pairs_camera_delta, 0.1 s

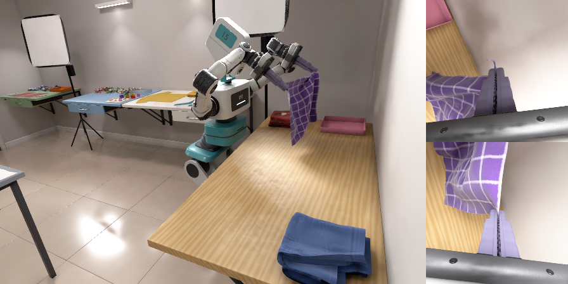R 330 -251 1204, 73 68 -8, 34 -46 -82, 2. L 517 -363 1336, 73 62 -30, 28 -67 -69, 2. Base. Camera 1369, -8 -92 -38

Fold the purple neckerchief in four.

R: position x=-14 y=-4 z=-3 rotation rx=-4.5 ry=-3.5 rz=+0.2 grip=-1 | L: position x=-28 y=+1 z=+22 rotation rx=+1.2 ry=-1.3 rz=+0.9 grip=+1 | base forward=+0 left=+0 turn_left=+0.0
